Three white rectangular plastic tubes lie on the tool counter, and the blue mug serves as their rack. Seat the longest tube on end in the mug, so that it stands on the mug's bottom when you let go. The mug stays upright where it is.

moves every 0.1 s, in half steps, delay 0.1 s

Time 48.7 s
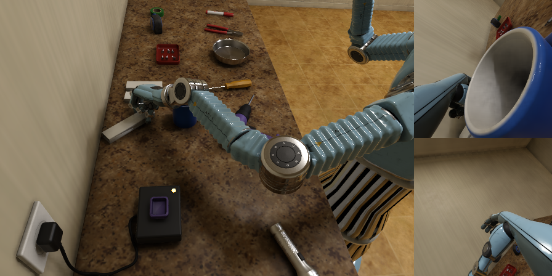C549 R567570473428518433431470566108t516523626i525655627m507655627r489656622l472656603e664639492 L462659407474594478565501424034t516435627i526383627m507384627r491438568l480440560e544612329

Lt501482496i499516498m499515497r499500496l501500497
Lr500500496l501500497
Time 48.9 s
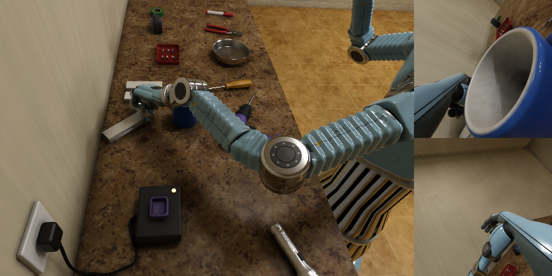C549 R567570473428518432431470566108t516523626i525655627m507655627r489656622l472656603e664639492 L462659407474594478565501424034t516434627i526383627m507384627r491438567l480439558e544612329

Lr500500496l500500497
hold
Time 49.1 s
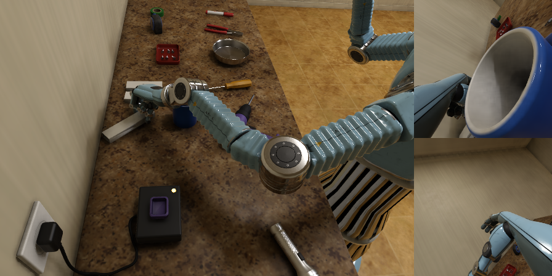C549 R567570473428518432431470566108t516523626i525655627m507655627r489656622l472656603e664639492 L462659407474594478565501424033t516434627i526384628m507385628r491438564l479439556e544612329

L500502498r499500497l500500497
L500486498502498498500
